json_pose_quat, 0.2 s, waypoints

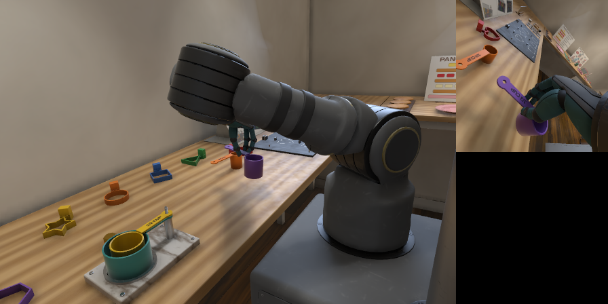R 407 -162 990, 0 0 -100, -28 -96 0, 13, tips 13 27 104, 21 52 106, 6 53 105. Base. Camera -19 465 1254, 57 -75 -33, -81 -58 -7
{"arm": {"position": [0.407, -0.162, 0.990], "rotation": [0.000, 0.990, -0.140, 0.001], "gripper": 0.013, "thumb": [0.013, 0.027, 0.104], "index": [0.021, 0.052, 0.106], "middle": [0.006, 0.053, 0.105]}, "base": [0.000, 0.000, 0.000]}

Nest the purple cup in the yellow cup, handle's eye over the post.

{"arm": {"position": [0.414, -0.122, 1.029], "rotation": [0.000, 0.977, -0.213, -0.003], "gripper": 0.000, "thumb": [0.015, 0.040, 0.100], "index": [0.019, 0.044, 0.103], "middle": [0.005, 0.048, 0.103]}}
